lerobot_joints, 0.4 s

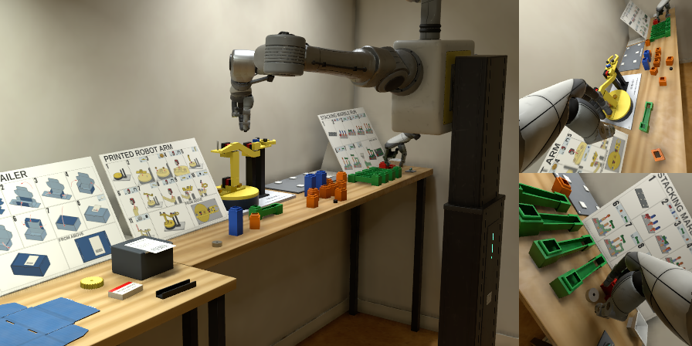R joints 7 88 -48 87 91 -9 -23, 475 -720 48, 7 -23 -97, 96 29 0, 23, tips 14 23 134, 16 78 135, 7 47 80, -11 44 71. L joints 49 93 -48 131 91 -47 5, 532 313 322, 0 0 -100, -67 74 0, 20, tips 16 -32 134, 25 -68 135, 7 -69 135, -11 -44 71. Torso joints 814. Base. Camera -759 2057 604, 57 -80 -20, -82 -58 0
{"right_j1.pos": 7.1, "right_j2.pos": 88.1, "right_j3.pos": -48.1, "right_j4.pos": 86.6, "right_j5.pos": 91.0, "right_j6.pos": -9.4, "right_j7.pos": -22.8, "right_grip.pos": 23, "right_thumb_x.pos": 14.0, "right_thumb_y.pos": 23.0, "right_thumb_z.pos": 134.3, "right_index_x.pos": 16.2, "right_index_y.pos": 78.4, "right_index_z.pos": 135.1, "right_middle_x.pos": 6.9, "right_middle_y.pos": 46.9, "right_middle_z.pos": 80.1, "right_ring_x.pos": -10.6, "right_ring_y.pos": 43.7, "right_ring_z.pos": 71.0, "left_j1.pos": 48.5, "left_j2.pos": 92.5, "left_j3.pos": -47.8, "left_j4.pos": 131.1, "left_j5.pos": 91.4, "left_j6.pos": -47.2, "left_j7.pos": 5.0, "left_grip.pos": 19, "left_thumb_x.pos": 15.6, "left_thumb_y.pos": -32.3, "left_thumb_z.pos": 134.1, "left_index_x.pos": 25.4, "left_index_y.pos": -68.2, "left_index_z.pos": 135.2, "left_middle_x.pos": 6.8, "left_middle_y.pos": -68.7, "left_middle_z.pos": 135.4, "left_ring_x.pos": -11.2, "left_ring_y.pos": -43.6, "left_ring_z.pos": 71.1, "t1.pos": 813.9, "forward.pos": 0.0, "left.pos": 0.0, "turn_left.pos": 0.0}

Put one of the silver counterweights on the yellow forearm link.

{"right_j1.pos": 8.0, "right_j2.pos": 86.9, "right_j3.pos": -49.3, "right_j4.pos": 85.4, "right_j5.pos": 90.7, "right_j6.pos": -9.0, "right_j7.pos": -23.0, "right_grip.pos": 23, "right_thumb_x.pos": 14.1, "right_thumb_y.pos": 22.8, "right_thumb_z.pos": 134.3, "right_index_x.pos": 16.8, "right_index_y.pos": 78.4, "right_index_z.pos": 135.7, "right_middle_x.pos": 6.9, "right_middle_y.pos": 46.7, "right_middle_z.pos": 79.7, "right_ring_x.pos": -10.6, "right_ring_y.pos": 43.7, "right_ring_z.pos": 70.7, "left_j1.pos": 48.5, "left_j2.pos": 92.5, "left_j3.pos": -47.8, "left_j4.pos": 131.1, "left_j5.pos": 91.3, "left_j6.pos": -47.2, "left_j7.pos": 5.0, "left_grip.pos": 19, "left_thumb_x.pos": 15.4, "left_thumb_y.pos": -31.6, "left_thumb_z.pos": 134.1, "left_index_x.pos": 25.4, "left_index_y.pos": -68.2, "left_index_z.pos": 135.2, "left_middle_x.pos": 6.8, "left_middle_y.pos": -68.8, "left_middle_z.pos": 135.4, "left_ring_x.pos": -11.1, "left_ring_y.pos": -43.5, "left_ring_z.pos": 70.6, "t1.pos": 814.4, "forward.pos": 0.0, "left.pos": 0.0, "turn_left.pos": 0.0}
